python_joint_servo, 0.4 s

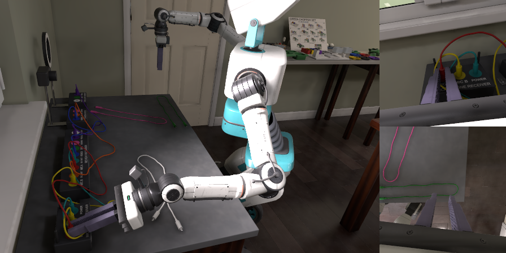R joints 116 30 -107 74 -68 94 16, 538 -198 922, 0 -1 -100, 42 -91 1, 30. L joints 144 137 -130 95 -135 25 9, 387 764 784, 78 53 -34, 56 -83 0, 12. Torso joints 213. Base. Camera 22 1183 1370, 20 -86 -47, -96 -27 9
right.servo_j([2.029, 0.522, -1.863, 1.289, -1.184, 1.638, 0.288])
right.gripper.move(0.030)
left.servo_j([2.521, 2.391, -2.273, 1.651, -2.349, 0.443, 0.155])
left.gripper.move(0.012)
torso.move(0.213)
base.move(0.000, 0.000, 0.000)

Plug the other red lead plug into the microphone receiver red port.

left.servo_j([2.524, 2.386, -2.279, 1.643, -2.347, 0.442, 0.154])
left.gripper.move(0.027)
